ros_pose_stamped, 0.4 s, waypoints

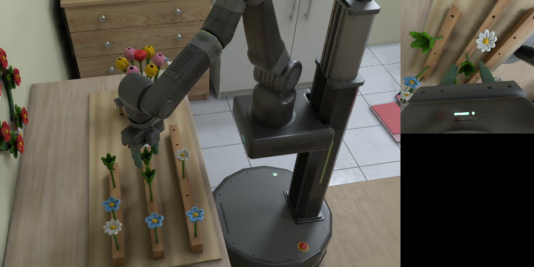R 509 267 161, 0 0 -100, -76 -65 0, 53. Base. Camera 505 1095 1030, -12 -71 -69, -98 17 0
pose: {position: {x: 0.5095, y: 0.2671, z: 0.1612}, orientation: {x: 0.907, y: -0.421, z: 0.001, w: 0.002}}
gripper: {position: 0.0529}
base: {forward: 0.0000, left: 0.0000, turn_left: 0.000}

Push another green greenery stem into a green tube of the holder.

pose: {position: {x: 0.5098, y: 0.2672, z: 0.1569}, orientation: {x: 0.907, y: -0.421, z: -0.001, w: -0.002}}
gripper: {position: 0.0289}
